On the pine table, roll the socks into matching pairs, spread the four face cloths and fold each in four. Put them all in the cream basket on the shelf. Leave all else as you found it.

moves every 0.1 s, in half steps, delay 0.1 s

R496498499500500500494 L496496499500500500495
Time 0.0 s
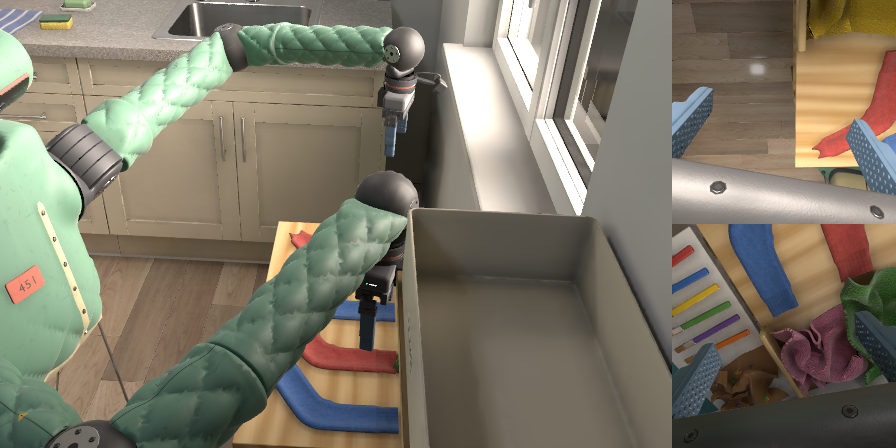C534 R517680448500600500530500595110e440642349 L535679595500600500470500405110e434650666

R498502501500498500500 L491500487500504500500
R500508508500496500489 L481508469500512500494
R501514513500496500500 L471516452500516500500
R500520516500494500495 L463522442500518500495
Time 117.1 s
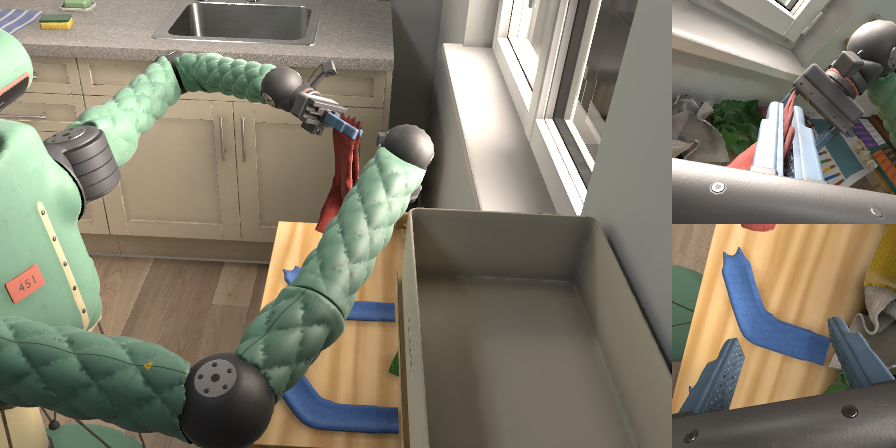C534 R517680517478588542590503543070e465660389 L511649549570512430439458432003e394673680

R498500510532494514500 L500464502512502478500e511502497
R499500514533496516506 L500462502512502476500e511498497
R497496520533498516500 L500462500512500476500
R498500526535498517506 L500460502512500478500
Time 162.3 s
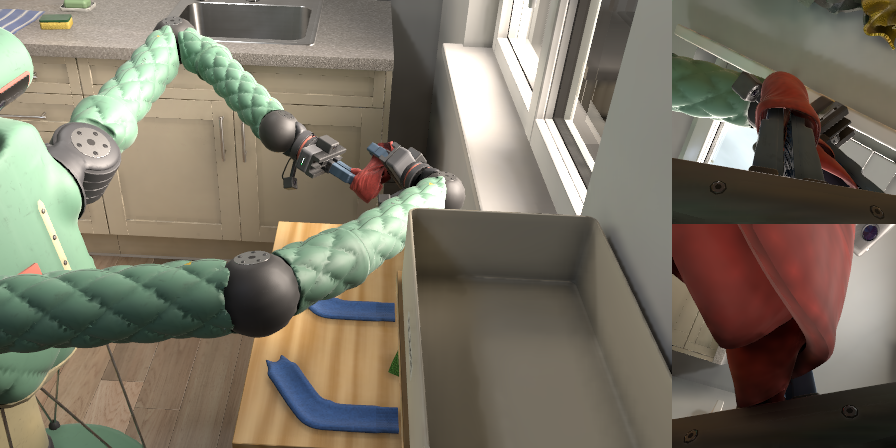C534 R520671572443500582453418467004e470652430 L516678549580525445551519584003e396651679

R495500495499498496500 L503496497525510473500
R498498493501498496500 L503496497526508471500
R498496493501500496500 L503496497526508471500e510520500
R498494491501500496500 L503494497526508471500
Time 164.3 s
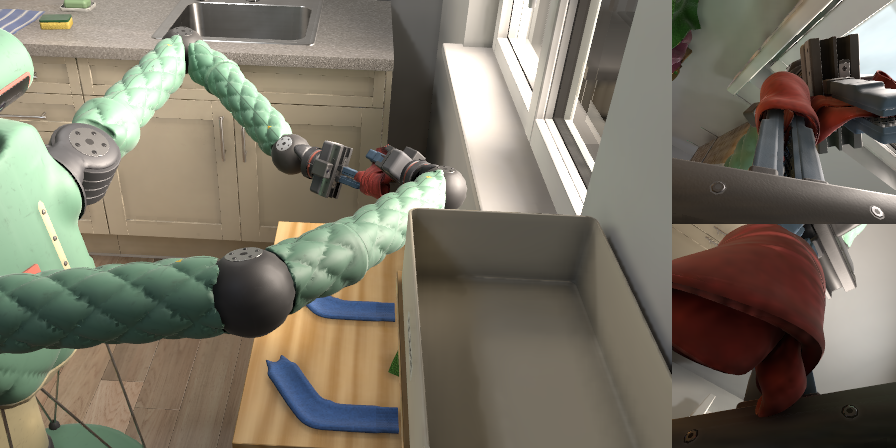C534 R519670565445513582436430468004e469645423 L520677546577496436525410536003e401657679

R497496497500500498500
hold
hold
R496498499500500500510
R498498501500500498522
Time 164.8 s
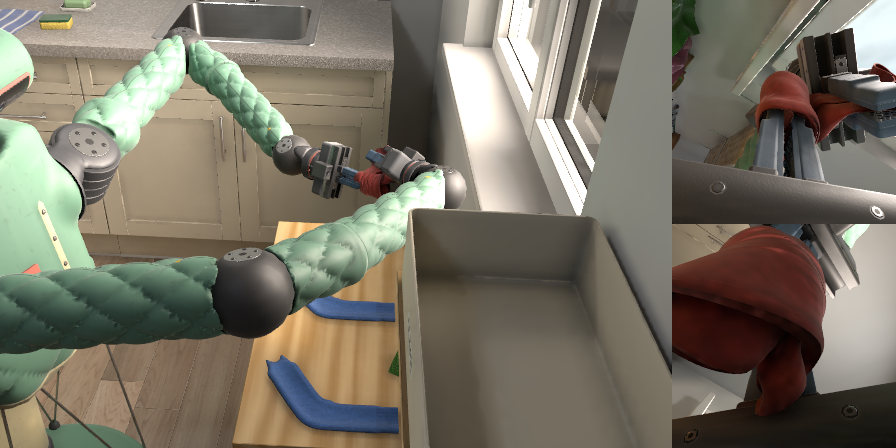C534 R519670564445514582435431469004e469644422 L520677546576495436521408532003e401658679

hold
R500496502500500500519
R500496500
R500496498
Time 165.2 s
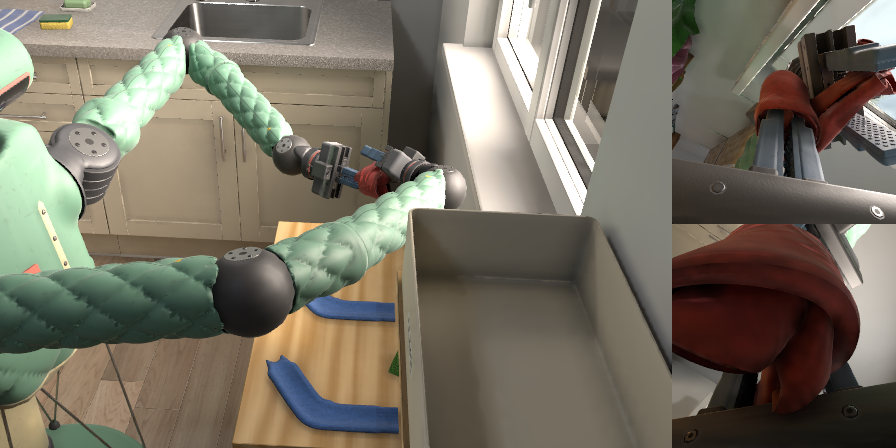C534 R520671565445514582435431469040e469644423 L520677546576495435521408532003e401658679

R509496490
R518494478502500500505
R532492462
R541490450e503510511
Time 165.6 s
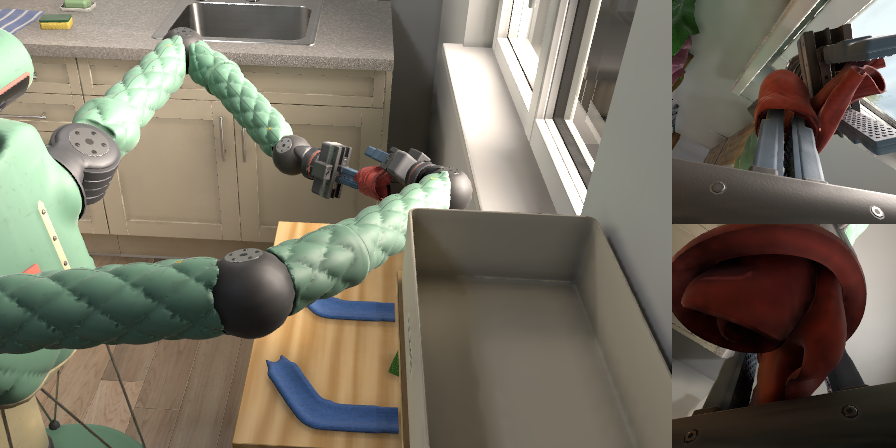C534 R523670562445514582435431468045e469645423 L520677546576495435521408532003e401658679

R542488444e503508511
R540484446500500498505
R531486450
R521486458497498497503
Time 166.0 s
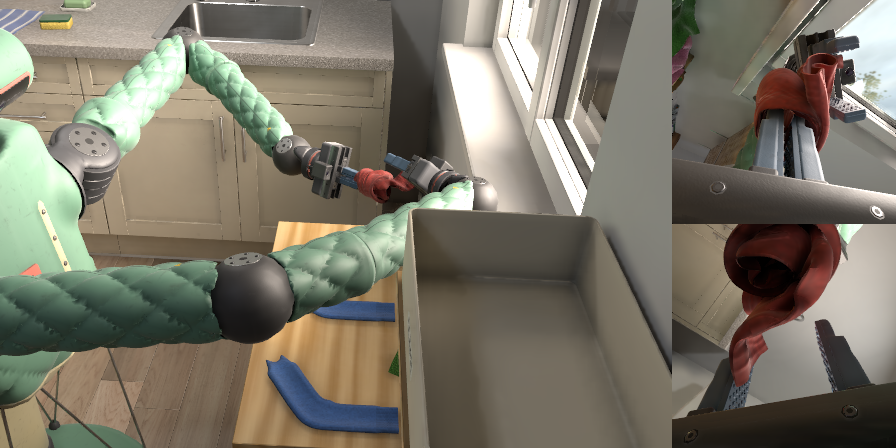C534 R532668551445514583435431468050e469645420 L520677546576495435521408532003e401658679

R507490465490490483500
R497492470483480469504 L497496495500502500500
R492490473478476462500 L496496491
R492490475475476459504 L497496487500504498500
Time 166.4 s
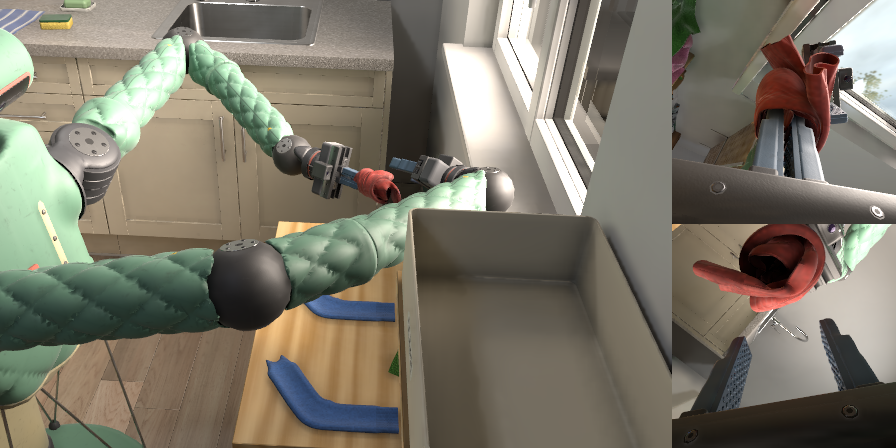C534 R534667544441529575428438467057e468640421 L520677545576495435521408532003e401658679

R492488473477476459500 L497496485
R493486471477474459504 L500496484
R492486473477476459500 L498496481502502500500
R492484475475476459504 L499496479500504500500
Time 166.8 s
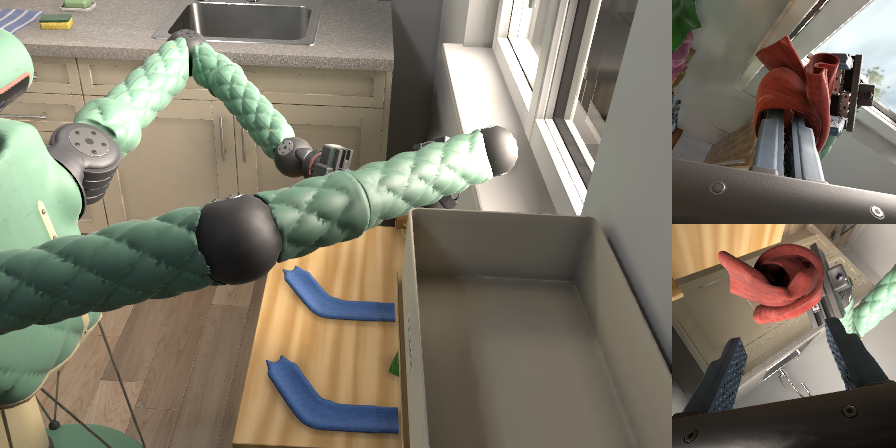C534 R533665538443561555418458462065e464623429 L520677542574495433522407531003e404659678

R492484475475476459500e478444546 L497496479
R493484478477474459503e477446546 L497496479500502500500
R493482478477474459500e474446541 L499496479502502500500
R493484478477476459504e473446537 L499496479502504499500
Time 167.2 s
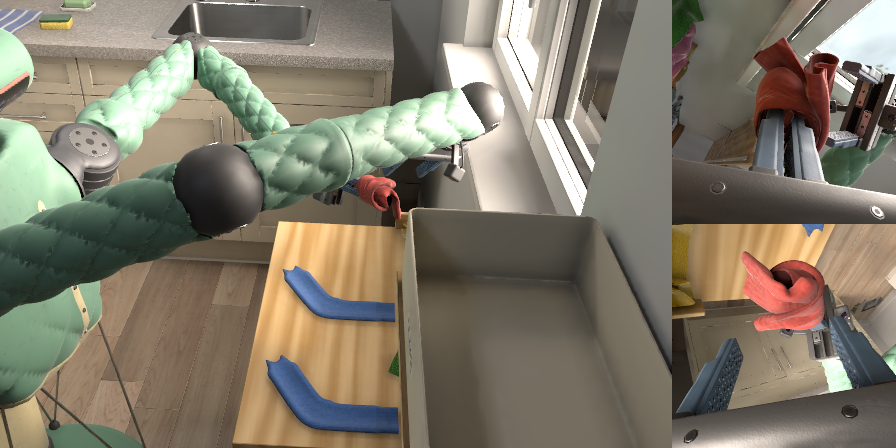C534 R532662534454581536416473453072e459612433 L520677539573495432522408531003e407661677

R495484480477476459500 L499496479
R494484482477476459504 L498496481
R494486484477476459500 L498496483500502500500
R494488484477476459504 L497496485500504500500
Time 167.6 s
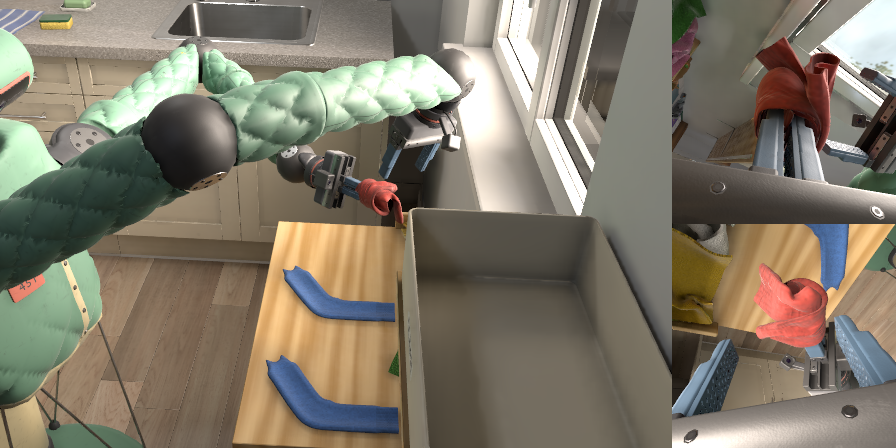C534 R532660530476596515419489442080e451597437 L520678535572495431523407530003e411662677

R493490488477476459500 L497494489
R492494492478478462500 L498496491500502498500
R481508504485486476500
R470522513 L499496498
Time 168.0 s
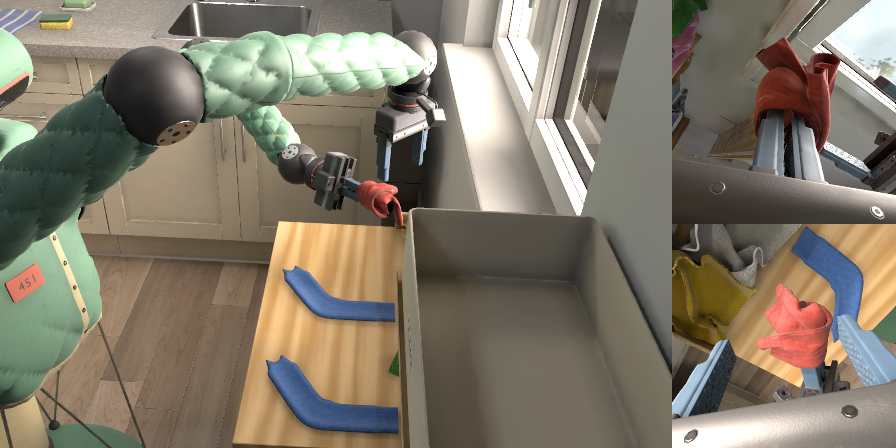C534 R529659529503600497429500430084e440582440 L520678533570495429523407530003e413664676

R467532519
R467532519
R476520513
R488504505
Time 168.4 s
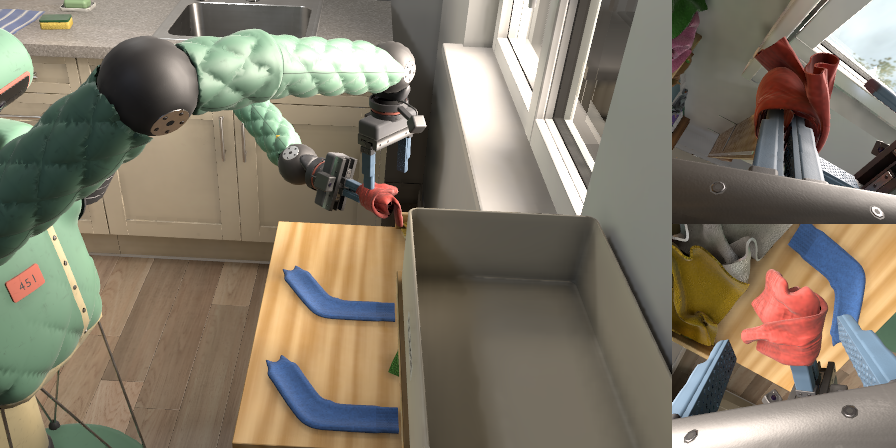C534 R524666532503600496429500430084e439581441 L520678533570495429523407530003e413664676

hold
hold
R499500498 L499496498486502515500
R499502498 L499496498470502532500
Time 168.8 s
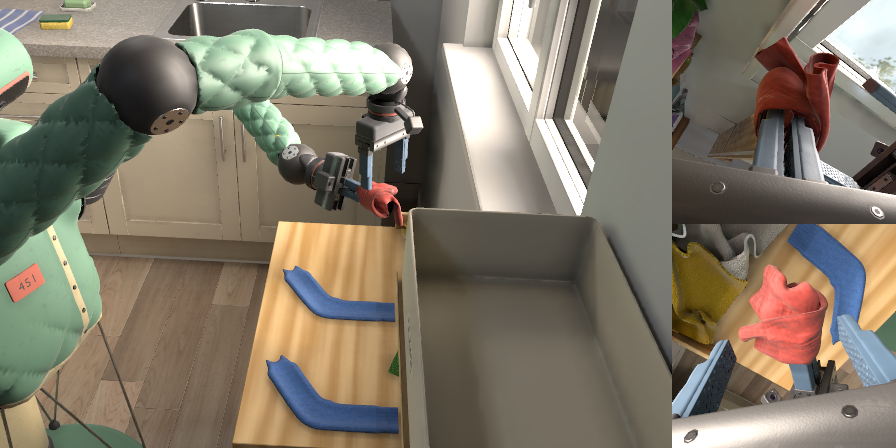C534 R524666533503600496429500430084e439581442 L520678533570495429524408531003e412664676

R497504497 L499494498464502539500
R496506499 L497496497462502538500
R497506497 L497496497462504538500
R497508497 L497496497462504538500
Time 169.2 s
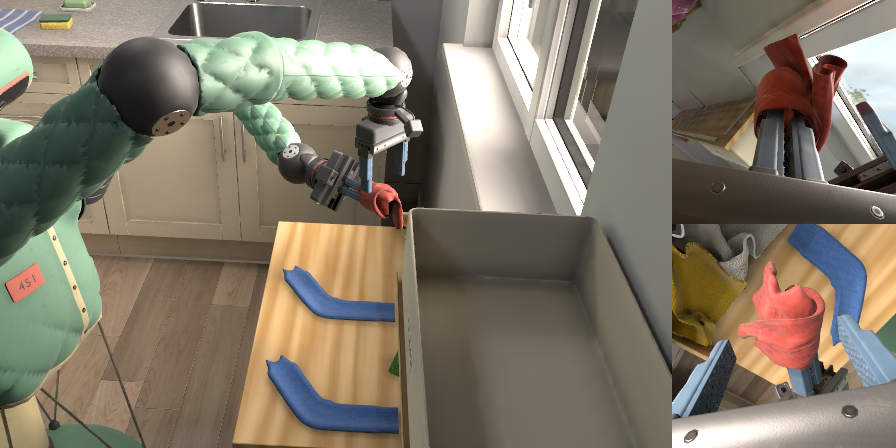C534 R524668533503600496429500430084e440582442 L520678534571495429547429552003e412664676

R499510498 L499494498462502538500
R498512500500500500497 L497496497462502538500
R498516500 L497496497465502535500
R497520497 L499494498468502531500
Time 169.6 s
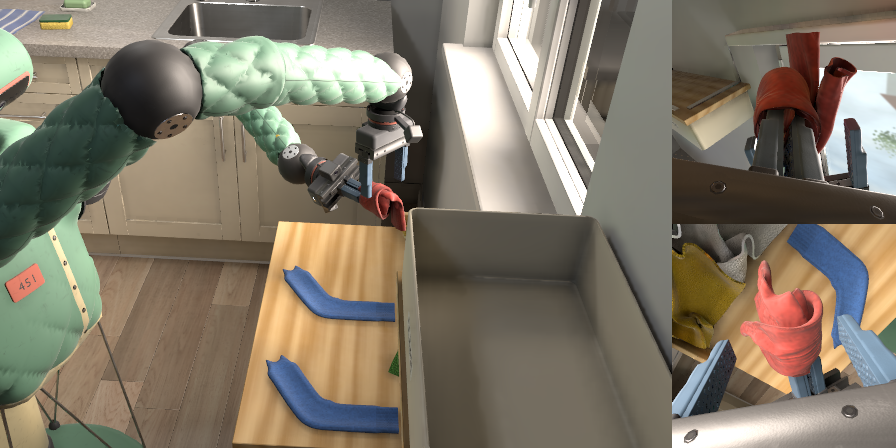C534 R524671533503600496429499430084e440583442 L520678534570495429564461566003e412664676

R497526497500500498497e524530504 L499494496470502532500
R499528498500500498495e532540493 L499496496470502530500
R499528498e532540497 L497496497470502530500
R499524496500500500490 L497496497473502528500
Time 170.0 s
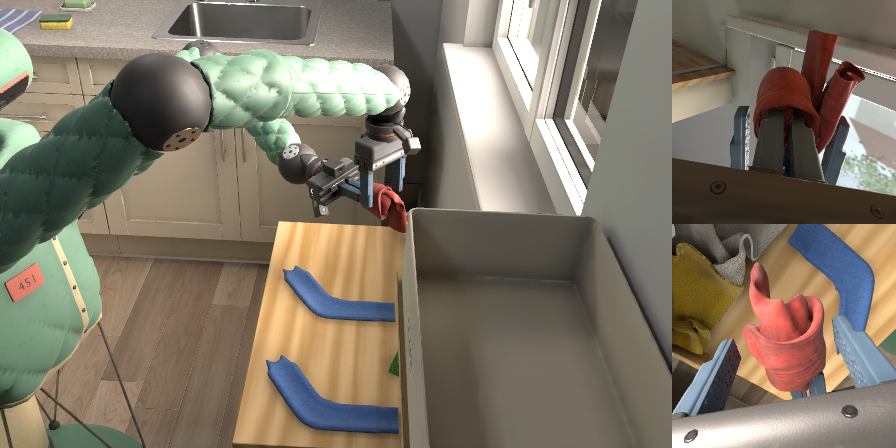C534 R524678532504600496429500430076e444587439 L520678533570495429571496571003e412665676

R497518497 L496494499481502518500
R495516497500500500490
R495512495
R495508495500500500492 L499496496
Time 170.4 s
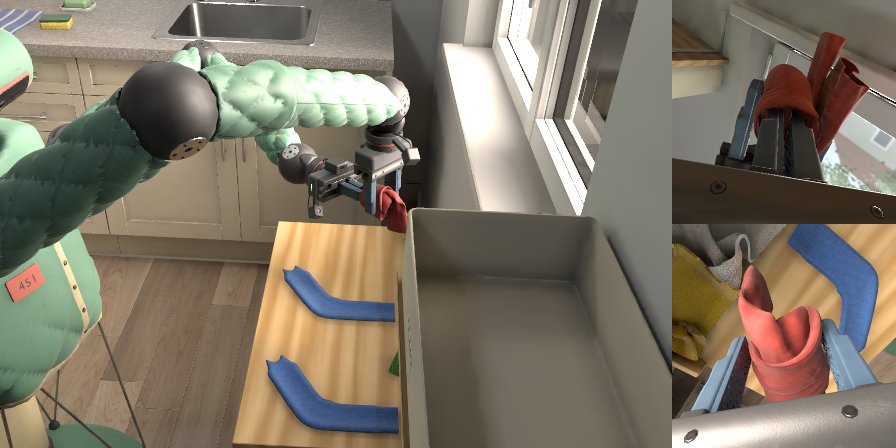C534 R524682532503600496429500430056e445588439 L520677534570495429571507570003e412665676

R495502495
R495498495500500500492
hold
R497496497500500500492
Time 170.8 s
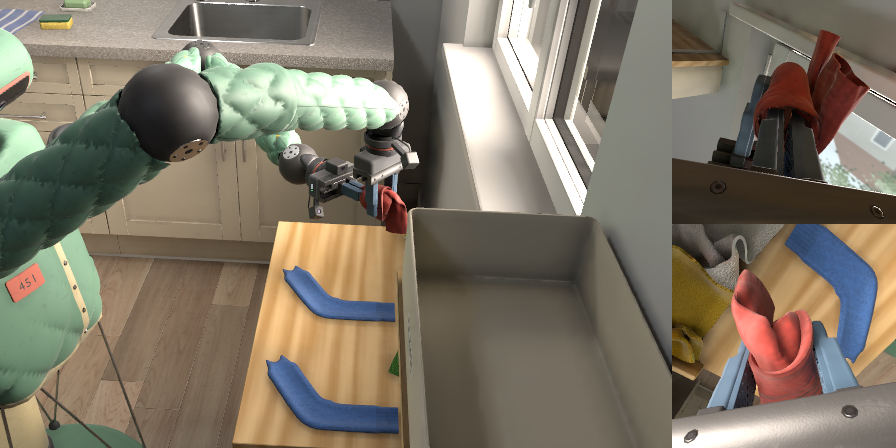C534 R523683531503600496429500430040e445589439 L520678533570495429571507570003e412665676

hold
R496498499500500500490
hold
R494498499
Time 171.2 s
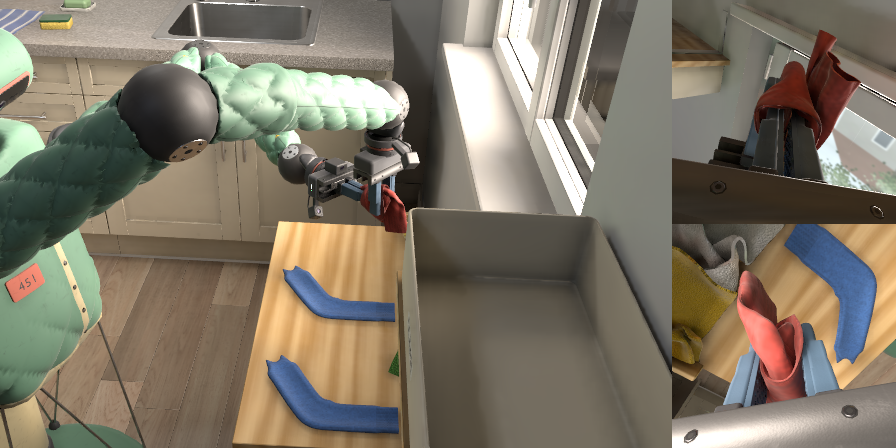C534 R523683531503600496429499430024e445589438 L520678533570495429571507570003e412665676

hold
hold
hold
hold
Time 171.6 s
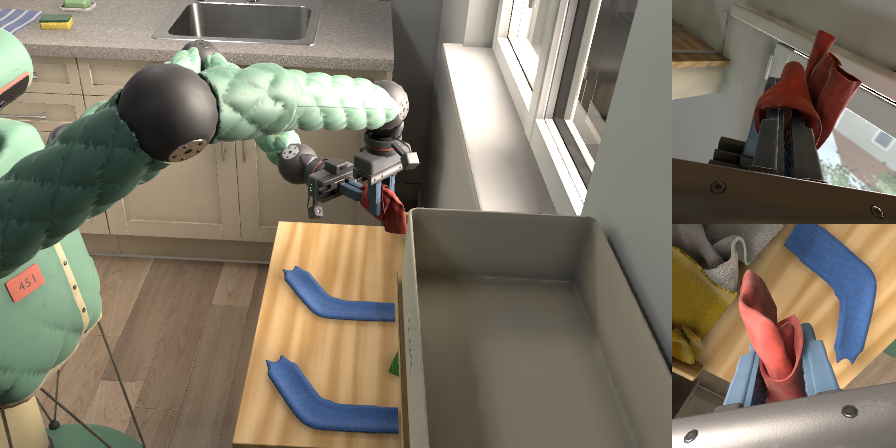C534 R523683531503600496429499430024e445588438 L520678533570495429571507570003e412665676

hold
R494496499500500500521
hold
hold
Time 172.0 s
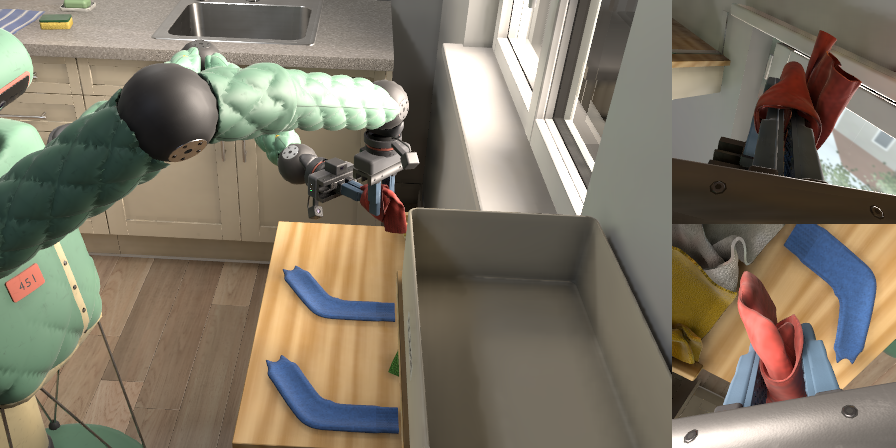C534 R523682531503600496429499430025e445588438 L520678533570495429571507570003e412665676

R496498499
hold
hold
hold
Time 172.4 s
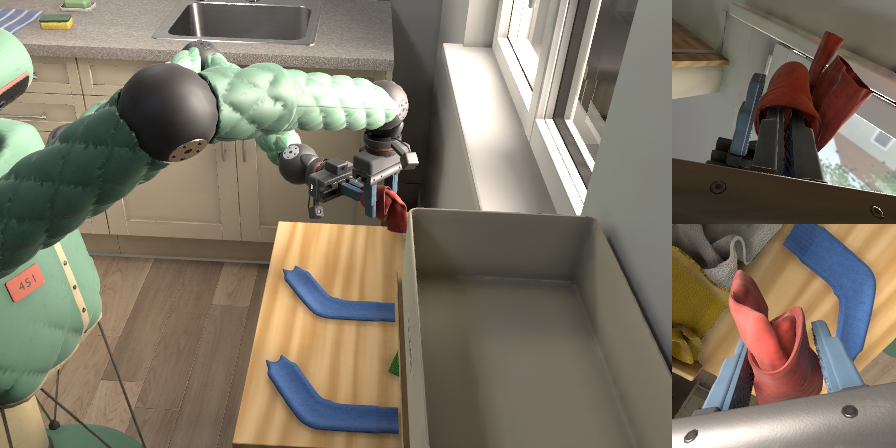C534 R523683531503600496429499430045e445588438 L520678533570495429571507570003e412665676

hold
hold
hold
hold
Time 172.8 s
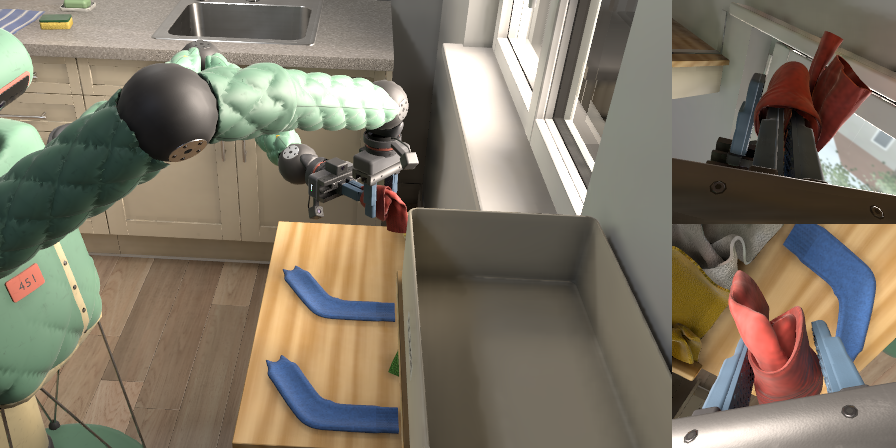C534 R523683531503600496429499430045e445588438 L520678533570495429571507570003e412665676

hold
hold
hold
hold
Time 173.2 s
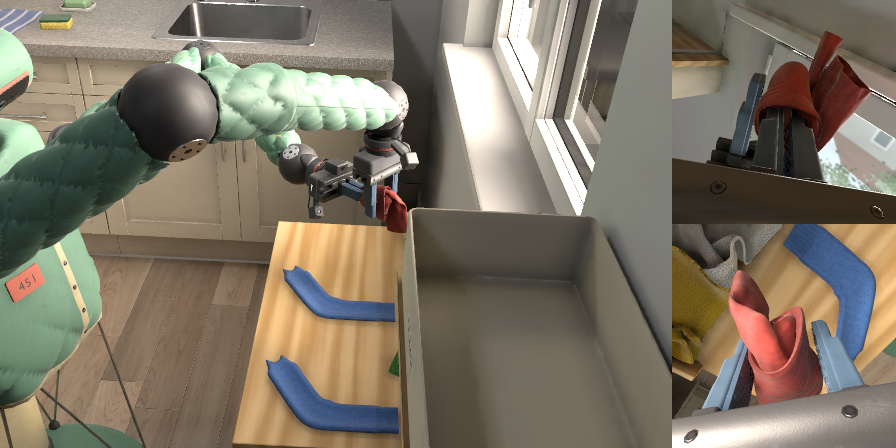C534 R523683531503600496429499430045e445588438 L520678533570495429571507570003e412665676

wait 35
R499496498500500498521
hold
R501496494500500500519
R507498489
R514502483500500500497
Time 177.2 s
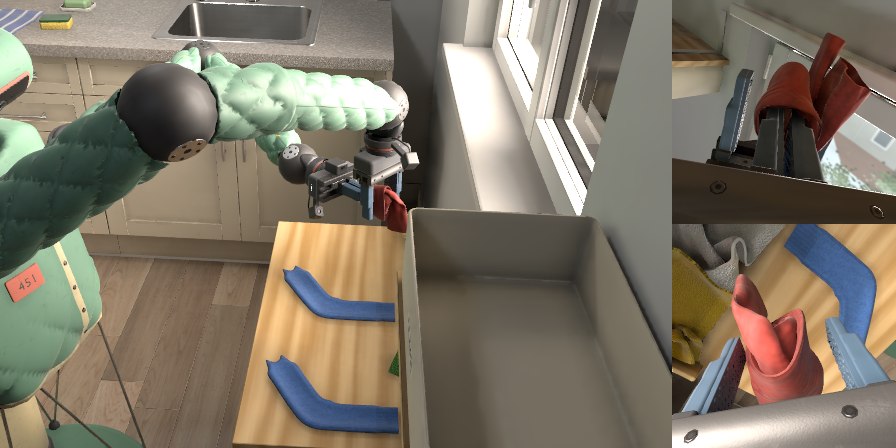C534 R524682530503600496429499430066e445588438 L520678533570495429571507570003e412665676

R522504479
R524504477
R521504480
R514504487500500500478
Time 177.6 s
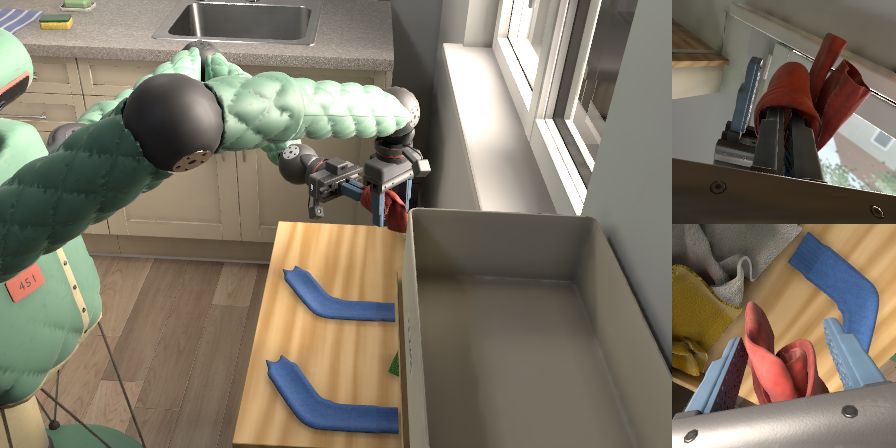C534 R529684526503600496429499430063e447591436 L520678533570495429571507570003e412665676

R507502496
R504502501500500500478
R501500504
R500500502
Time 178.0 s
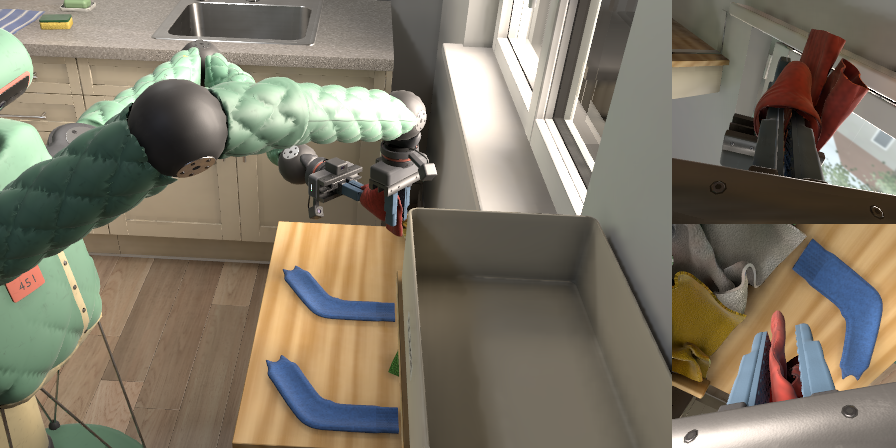C534 R531685526503600496429499430020e448592436 L520678533570495429571507570003e412665676

hold
R498496500500500498490
hold
R498496500
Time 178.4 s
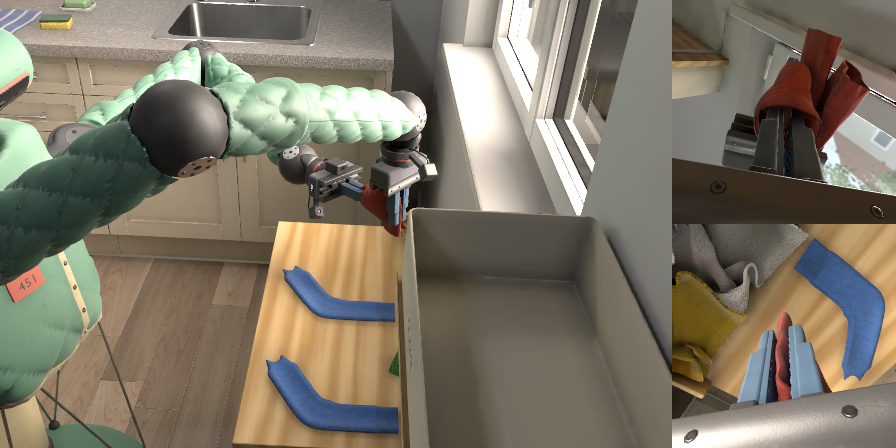C534 R531685526504600496429500430010e448593437 L520678533570495429571507570003e412665676

hold
hold
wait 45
R498496500502500500495
R498496500502500500495
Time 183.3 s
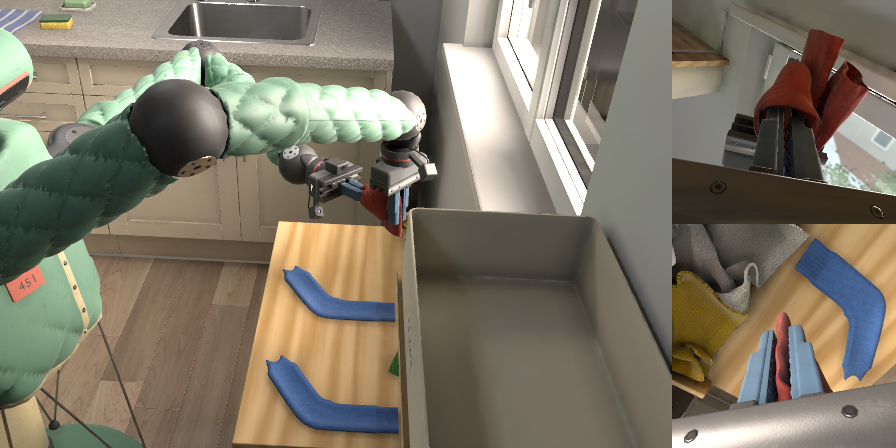C534 R531685526504600496429500430010e448593437 L520678533570495429571507570003e412665676

R498496500500500500495
R498496500
hold
hold
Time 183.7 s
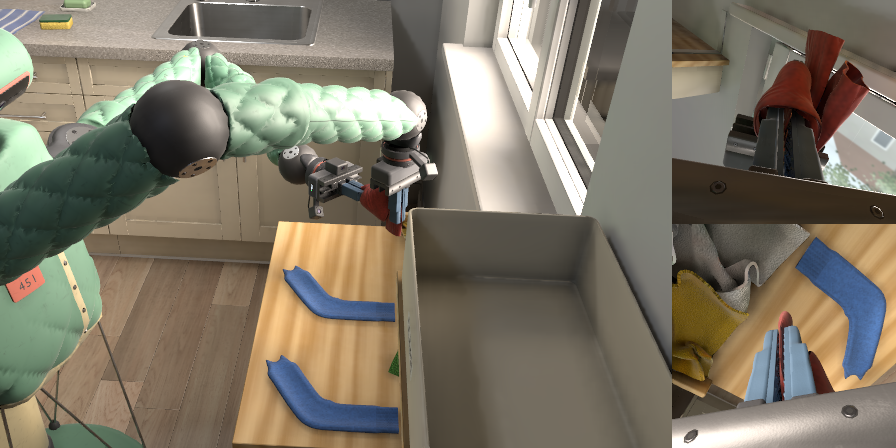C534 R531685527503600496429500430004e448593437 L520678533570495429571507570003e412665676

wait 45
R498496500
R501496502
R506494510
R510490517
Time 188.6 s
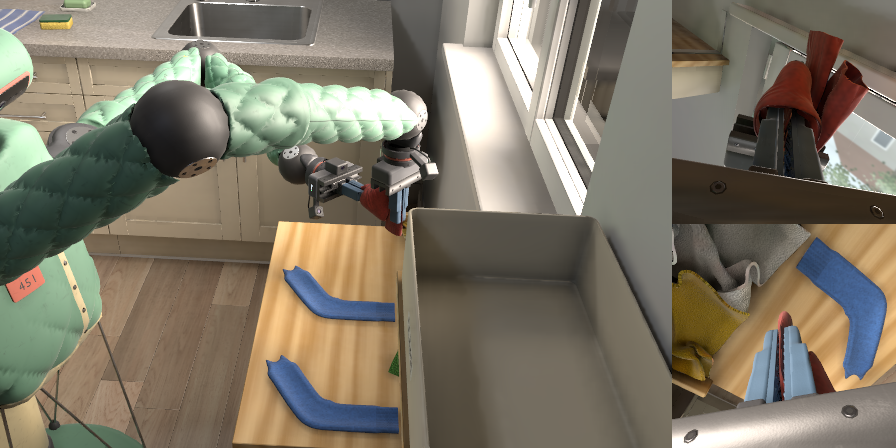C534 R532685527503600496429500430004e449593437 L520678533570495429571507570003e412665676

R513490524e522538528
R512490528e529550524
R504494528e523544522
R494496523
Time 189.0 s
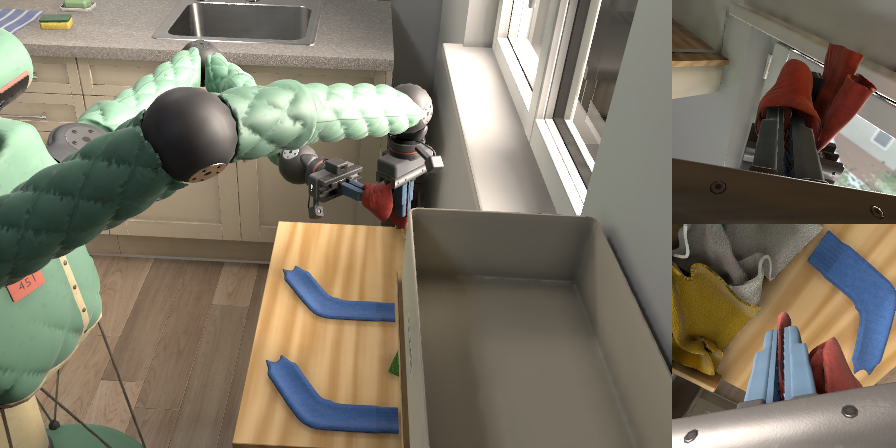C534 R534684532503600496429500430004e451598440 L520678534570495429571507570003e412665676

R484496523
R478496523
R479498520
R484498515
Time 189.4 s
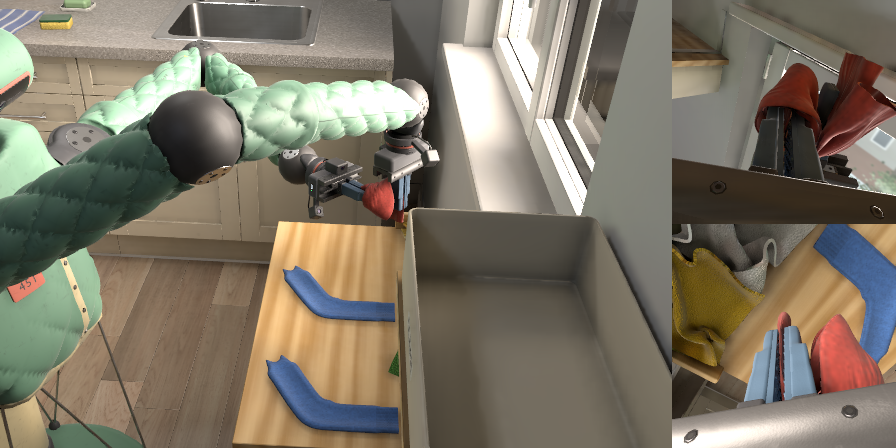C534 R532684537504600496429500430004e451598443 L520677534570495429571507570003e412665676

R490498508
hold
hold
hold
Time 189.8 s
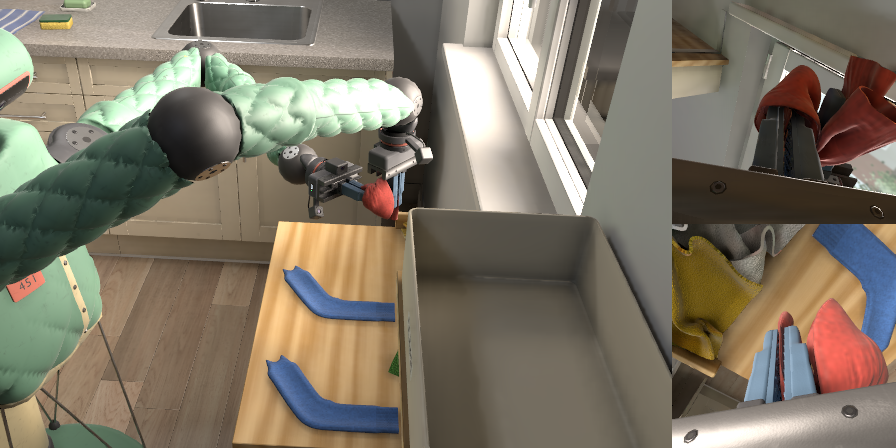C534 R531684539504600496429500429004e451598444 L520678534570495429571507570003e412665676

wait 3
R498494500500500500505
R500492502500500500512
R501490502
R500486502500500500508
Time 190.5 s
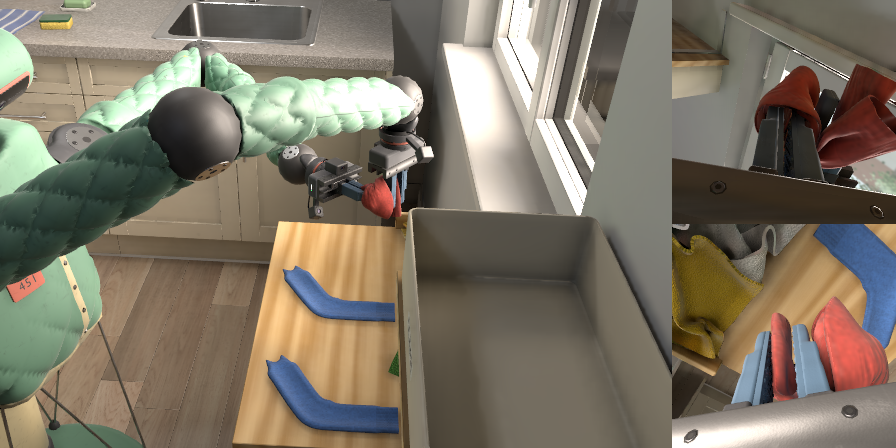C534 R531683540503600496429500429016e451598444 L520678533570495429571507570003e412665676

R498474501
R498458501500502500508
R498444500
R496438499500500500508
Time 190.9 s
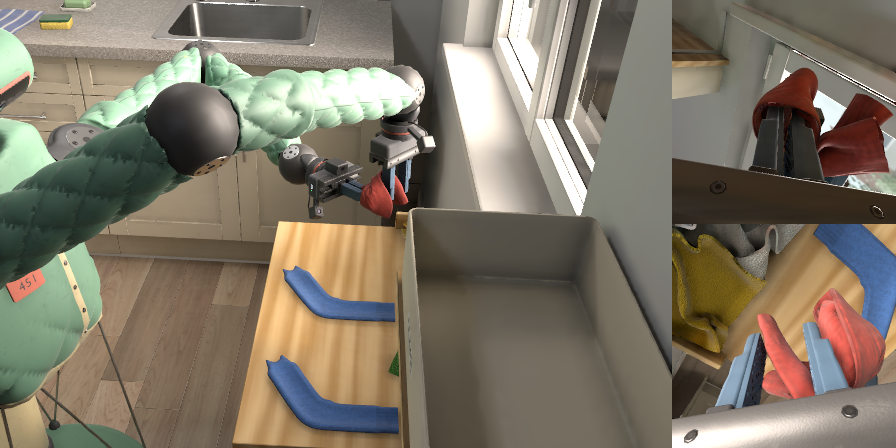C534 R531677540503600496429500430032e450597445 L520678533570495429571507570003e412665676

R496442499
R494454499500500500517
R489474495
R484486490500500500517
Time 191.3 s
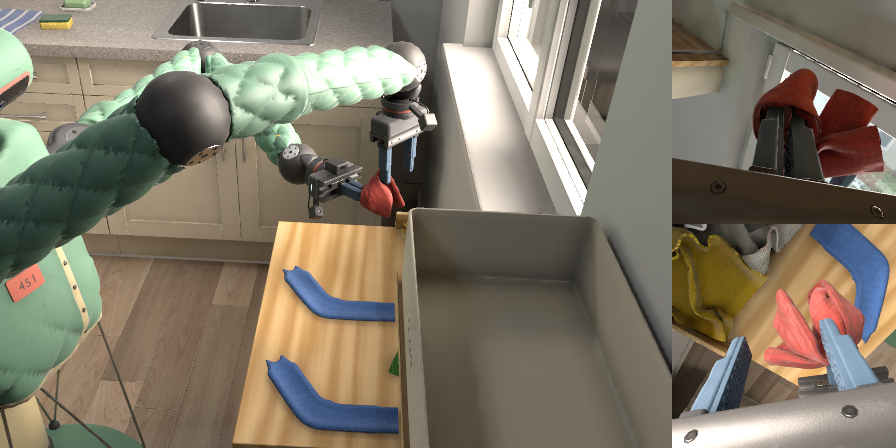C534 R531667540503600496429500430057e448593445 L520678533570495429571507570003e412665676

R479492485
R476494482500500500517
R475494484
R481496487
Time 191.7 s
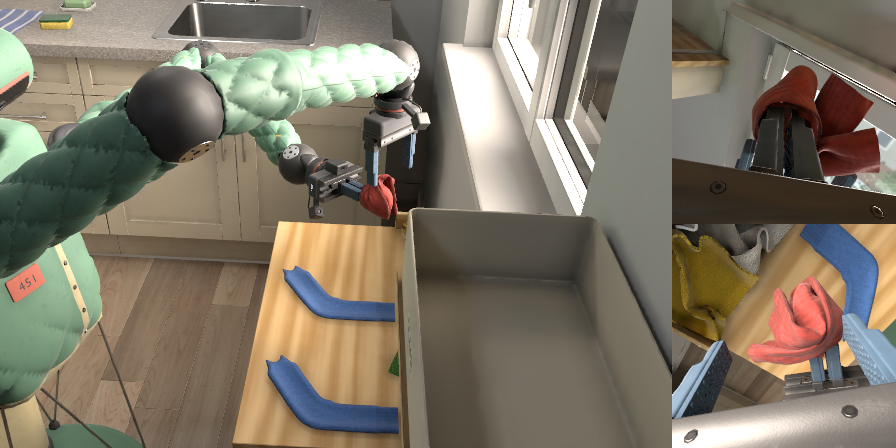C534 R527666537503600496429500430091e446590442 L520678533570495429571507570003e412665676

R485510492
R491524496
R495542497
R497552495
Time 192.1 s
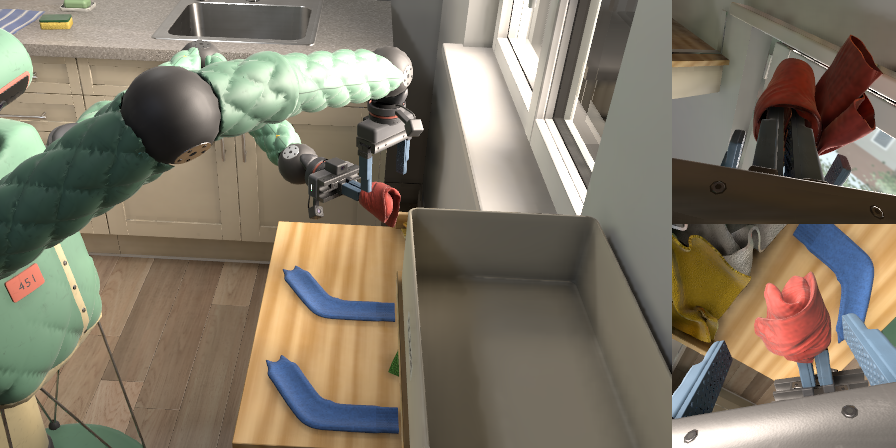C534 R524671536503600496429500430091e446590439 L520678534570495429571507570003e412665676

R495552497
R493542496500500500486
R491526494
R490514491500500498472
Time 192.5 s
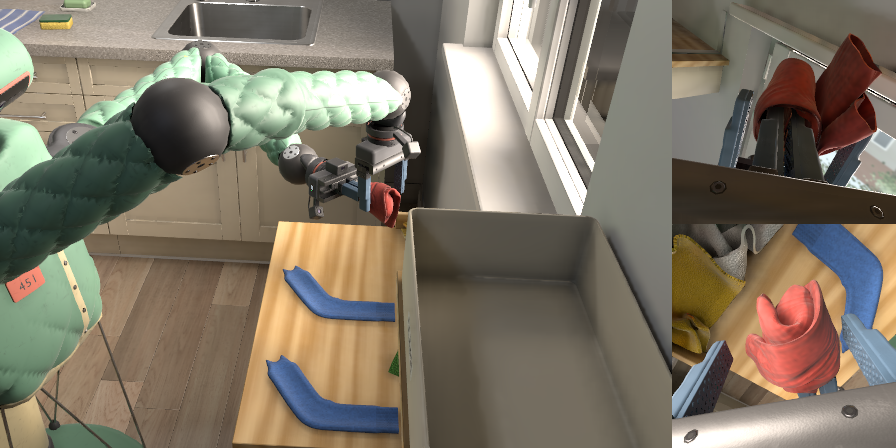C534 R524681536503600496429499430079e448593439 L520678533570495429571507570003e412665676

R491506487
R493502486500500500490e505508505
R496502485
R497500487500500500492
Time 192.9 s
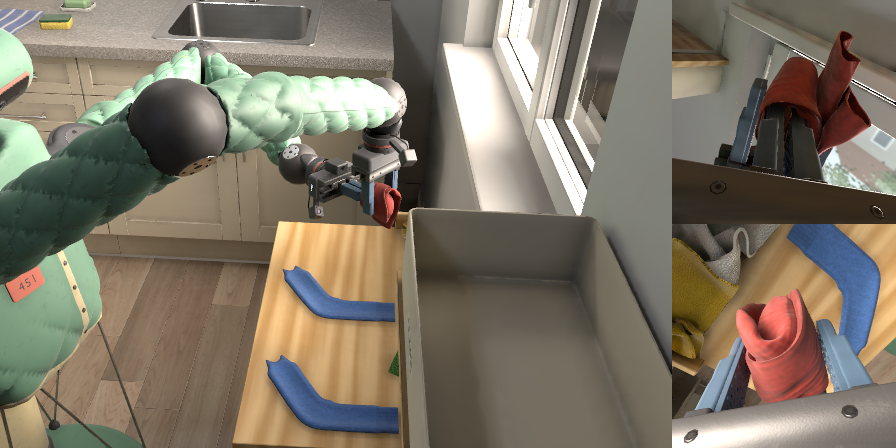C534 R523682533503600496429500430052e448592437 L520678533570495429571507570003e412665676

R499500487
R500498490500500500497
hold
R497496495
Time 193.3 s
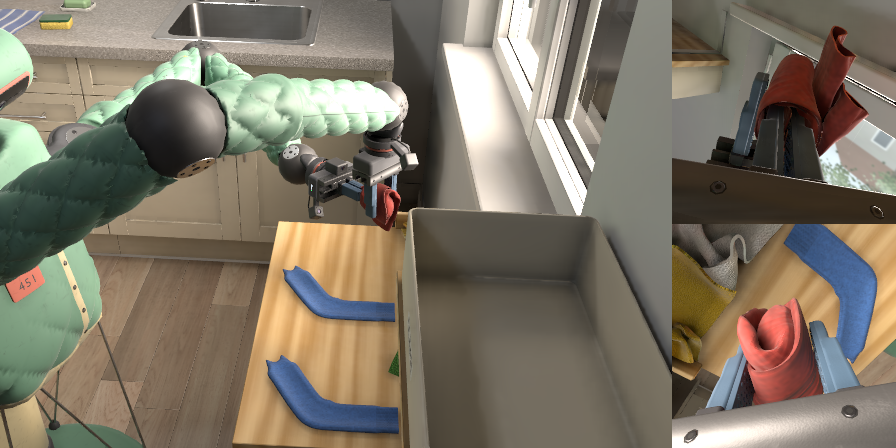C534 R523683531503600496429499430042e448592435 L520678533570495429571507570003e412665676

R497496497
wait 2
R498498500500500500503
hold
R497496497500500498497
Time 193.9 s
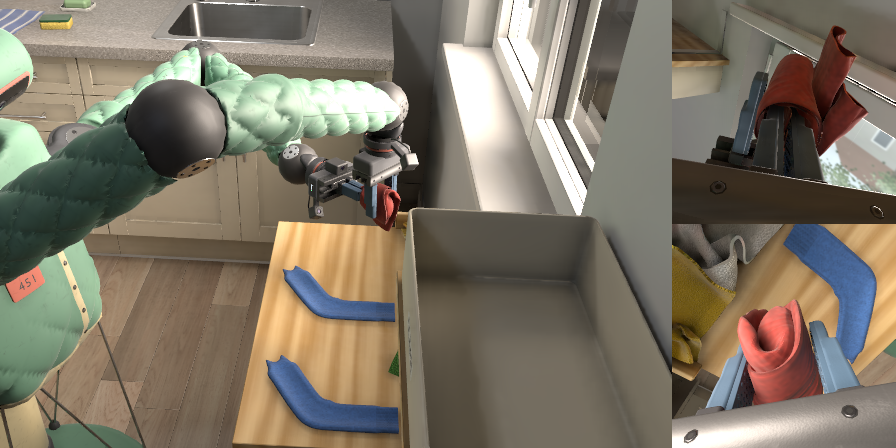C534 R523683531503600496429499430042e448592435 L520678533570495429571507570003e412665676

L497496497505500497500
R497496497500500500490 L497496497511498490500
R497498497 L499496498514498487500
R495498497500500500497 L499494498514498487500
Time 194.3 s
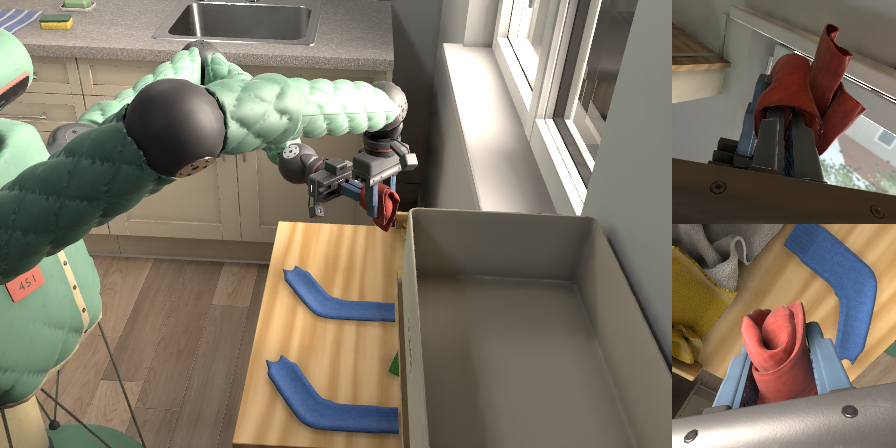C534 R523683531503600496429500430035e448592435 L520678533570495429571500570003e412665676

L499494498514498485500
R494496499500500500497 L498494500517498481500
L500494500520498478500
L500494498522498479500
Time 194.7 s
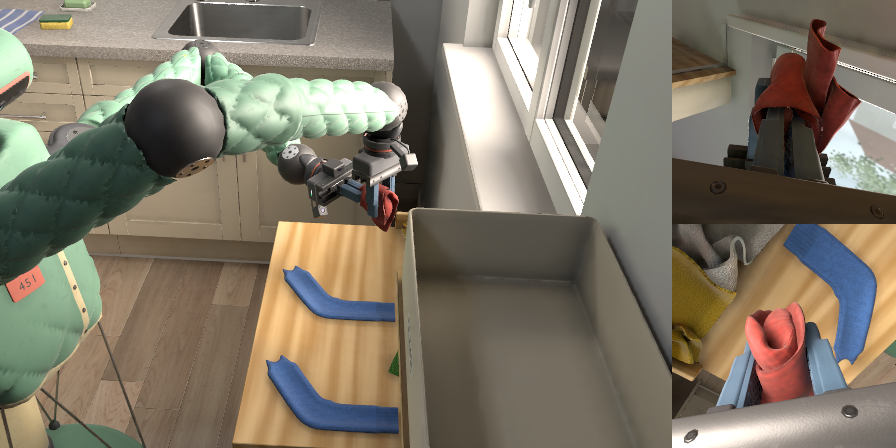C534 R523683531504600496429500430031e448592434 L520678533570495429570487570003e412664676

R495500497 L500494498522498479500
R495500497500500500490 L500494498520498478500
R496500499 L500494498514498483500
R496500501500498500491 L503494497511498488500
